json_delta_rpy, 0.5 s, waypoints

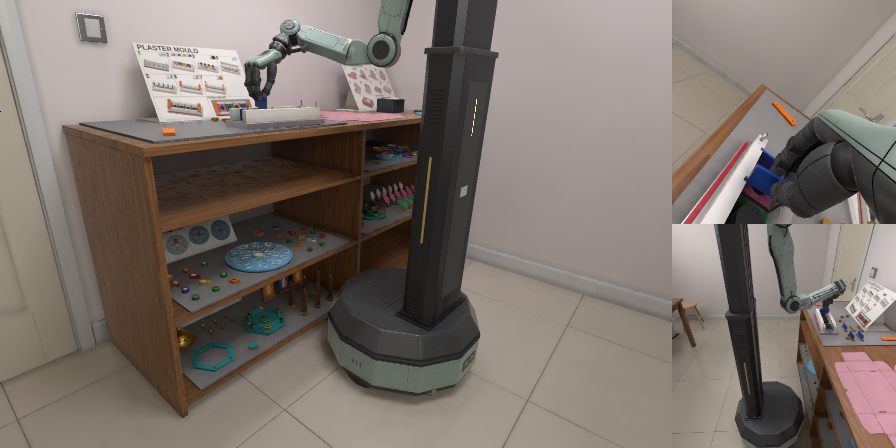R 444 316 988, 0 14 -99, 5 99 14, 0, tips 19 46 148, 31 65 150, 8 65 150, -13 52 67. Base. Camera -679 1173 1045, 62 -70 -35, -74 -67 2

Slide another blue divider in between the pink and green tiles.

{"arm": {"position": {"x": -0.2, "y": 0.8, "z": 5.1}, "rotation": {"roll": -0.4, "pitch": 0.6, "yaw": 0.0}, "thumb": {"thumb_x": -1.3, "thumb_y": 7.8, "thumb_z": -2.6}, "index": {"index_x": -1.6, "index_y": -4.6, "index_z": -2.2}, "middle": {"middle_x": -0.8, "middle_y": -6.0, "middle_z": -3.0}, "ring": {"ring_x": 0.0, "ring_y": 0.1, "ring_z": 0.0}}, "base": {"forward": -0.1, "left": 0.0, "turn_left": 0.0}}
